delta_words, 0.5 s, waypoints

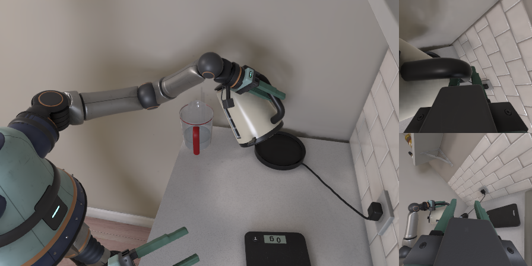R -33 562 297, 89 -8 45, 37 71 -60, 44. L 216 555 751, 85 52 7, 49 -73 -48, 23. Camera 849, -1 68 74, 100 2 0

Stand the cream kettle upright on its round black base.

R left 1 tipaway 0 L right 31 down 46 near 48 tipaway 17 cw 24 tipleft 12 close 23
